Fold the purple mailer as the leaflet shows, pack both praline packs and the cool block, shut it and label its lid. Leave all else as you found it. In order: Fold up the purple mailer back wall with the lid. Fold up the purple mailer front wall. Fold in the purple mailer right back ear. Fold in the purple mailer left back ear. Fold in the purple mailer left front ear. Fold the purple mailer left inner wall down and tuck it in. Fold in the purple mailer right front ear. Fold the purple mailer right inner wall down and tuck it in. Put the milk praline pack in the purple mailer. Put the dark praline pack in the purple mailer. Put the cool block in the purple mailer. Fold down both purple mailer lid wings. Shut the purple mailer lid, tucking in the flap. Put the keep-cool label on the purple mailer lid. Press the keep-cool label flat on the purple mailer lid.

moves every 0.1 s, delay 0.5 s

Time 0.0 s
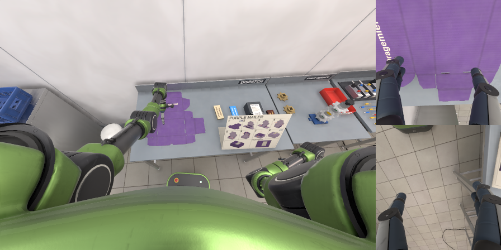C564 R657720275500600500507500600126t500425646i512574647m488574647e580656256 L455720382500600500493500400126t500575645i512426647m488426647e450632319

R499499499 L499499498
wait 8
R501497502501500499500 L500499500501499500500t500499500i500501500m500501500
R510488515503500496500 L503500504504495500500t500491500i500509500m500509500
R521477531506501492500 L506500509507490500500t500488500i500512500m500512500
R528468543509502489500 L508500512509486500500t500489500i500511500m500511500
R529464549511502488500 L510499513509483500500t500489500i500511500m500511500
R528461551512502488500 L510499513509482500500t500489500i500511500m500511500
R525460552512502488500 L510498512509482499500t500489500i500511500m500511500
R523458553513503489500 L510497511508482499500t500489500i500511500m500511500
R520458553513503489500 L510496510508482498500t500489498i500511497m500511497
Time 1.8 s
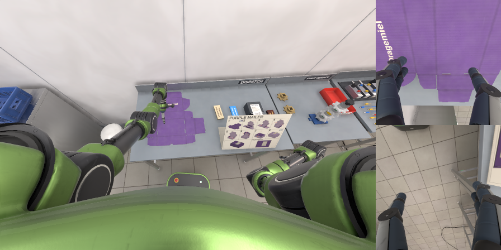C564 R660717279504600502508498600126t500425646i512574647m488574647e582655258 L456720384499600503497503400117t500568646i512434647m488434647e450633319

R518456553514504490500 L511495509507482498500t500489494i500511493m500511493
R515455553514504490500 L511495508507482497500t500488488i500512487m500512487
R513454552515504491500 L511494507506481496500t500488485i500512486m500512486
R510453552515503492500 L511494506506481496500t500496499i500502500m500502500
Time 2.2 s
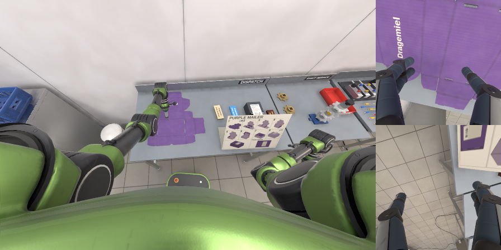C564 R670706296517598514509484598126t500425646i512574647m488574647e587653262 L459720388498599513516513402090t500554646i512447647m488447647e450635316

R508452551515503492500 L511493505505481495500t500491498i500506499m500506499
R505452551515503493500 L512492505504481495500t500499499i500500499m500500499
R502451551516504494500 L512492503503482495500t500492494i500507495m500507495
R499451551517504495500 L512491503503482494500t500488493i500509495m500509495
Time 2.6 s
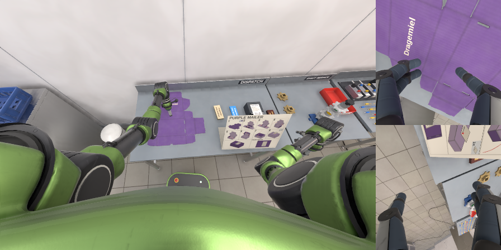C564 R677692313529592527510469595126t500425646i512574647m488574647e591650268 L463719392496598520536520409062t500540640i512462640m488462640e451638313

R496451551517504496500 L512491502503482494500t500484492i500512495m500512495
R492452552518505497500 L512490501502481493500t500503498i500499498m500499498
R485458553519507500500 L513490499501481492500t500510501i500493500m500493500
R478466555521509503500 L514489499500482492500t500512503
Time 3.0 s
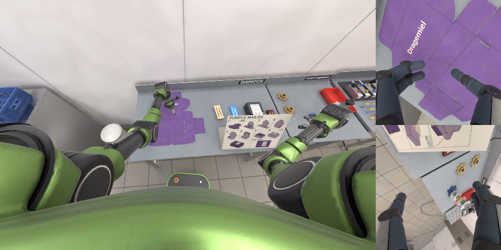C564 R681677331539583540510454588126t500425646i512574647m488574647e594646274 L467717394496597525555523420045t500531634i512469635m488469635e451640310

R468481555521512509500 L514489498500482491500
R460494553521514513500 L514488498499482491500
R452508549518516518500 L515487497499483491500
R447517543516516520500 L515487496498483490500
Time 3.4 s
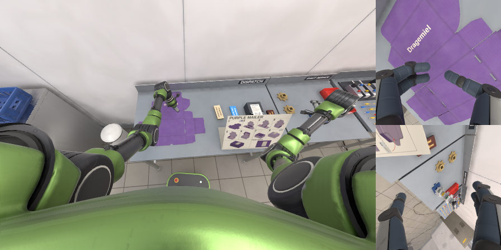C564 R680661348545573552512438577126t500425646i512574647m488574647e597642280 L471714395496596527572521434024t500519627i512478630m488478630e451643307

R444522538513516522500 L516487494497483490500
R442525533510516522500 L516486494497484489500
R440526529507515523500 L516485493496484489500
R439528525505514523500 L517485493496485489500
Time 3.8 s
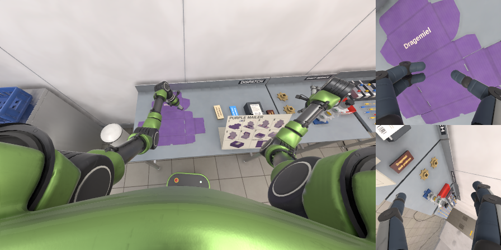C564 R672653367548563562525423559126t500425646i512574647m488574647e595640286 L476711395500597526586514450044t500531630i512470631m488470631e451645304

R437528521503514523500 L517483493496485488500
R437528517501514523500 L517484492495486488500
R436527514499513523500 L512488493496490491500
R435527510498513523500
